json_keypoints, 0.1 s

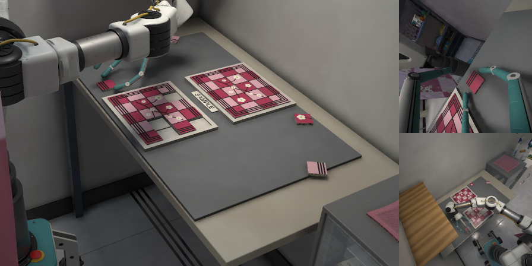R 371 205 48, -81 -19 -56, 55 12 -83, 81, tips 0 -47 200, 41 23 200, -40 23 200. Base. Camera 87 -1282 922, 30 76 -58, 94 -33 6
{"arm": {"points": [467.5, 227.7, 115.2, 343.1, 198.7, 89.8, 398.0, 211.3, 6.3], "thumb": [0.0, -46.9, 199.7], "index": [40.5, 23.1, 199.6], "middle": [-40.5, 23.4, 199.5]}, "base": [0.0, 0.0, 0.000]}

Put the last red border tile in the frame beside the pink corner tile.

{"arm": {"points": [466.6, 227.0, 98.9, 347.9, 200.5, 64.7, 391.0, 210.0, -0.9], "thumb": [0.0, -34.8, 199.7], "index": [29.4, 17.1, 199.6], "middle": [-30.3, 17.2, 199.5]}, "base": [0.0, -0.1, 0.000]}
